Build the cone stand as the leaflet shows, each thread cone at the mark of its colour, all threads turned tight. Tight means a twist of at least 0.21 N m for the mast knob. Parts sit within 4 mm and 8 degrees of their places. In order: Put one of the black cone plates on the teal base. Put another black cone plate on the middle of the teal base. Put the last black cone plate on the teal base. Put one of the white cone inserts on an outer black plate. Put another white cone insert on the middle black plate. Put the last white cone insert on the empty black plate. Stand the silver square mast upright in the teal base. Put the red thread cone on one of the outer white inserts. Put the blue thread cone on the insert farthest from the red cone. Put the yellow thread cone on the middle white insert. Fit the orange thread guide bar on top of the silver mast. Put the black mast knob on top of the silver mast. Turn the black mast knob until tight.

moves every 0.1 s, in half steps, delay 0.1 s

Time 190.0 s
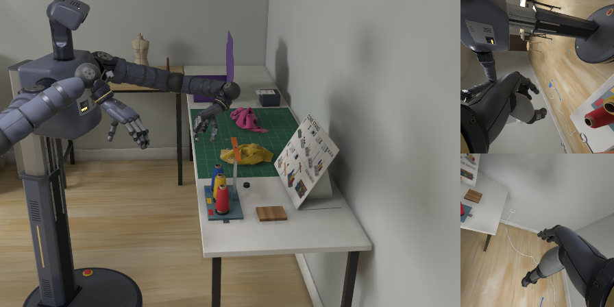C526 R426670615500600500596500473096t515488623i521606624m504606625r487607622l472604602e343657581 L481714721502574433600500503022t515479624i515427625m507457574r490460566l479461559e448684802

R504502499
hold
hold
hold
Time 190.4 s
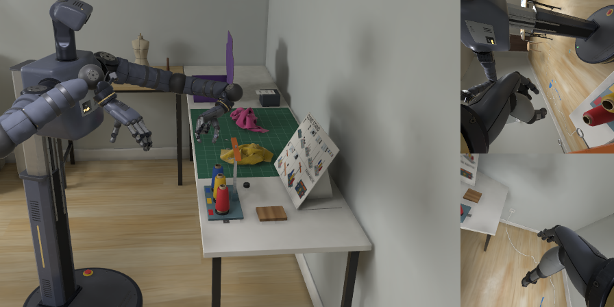C526 R428671615500600500596500473096t515488623i521606624m504606625r487607622l472604602e344657580 L482714721501574433600500503023t515479624i515427625m507457574r490460566l479461559e449684802

hold
hold
hold
hold
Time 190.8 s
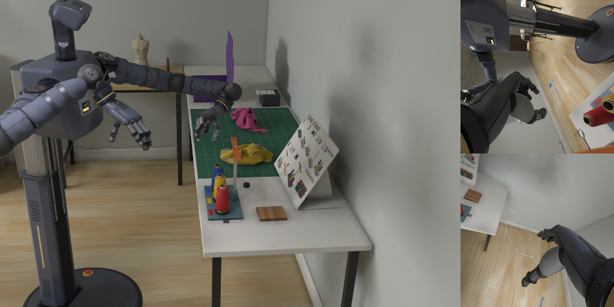C526 R428671615500600500596500473096t515488623i521606624m504606625r487607622l472604602e344657580 L482714721502574433600500503023t515479624i515427625m507457574r490460566l479461559e449684802

hold
hold
hold
hold
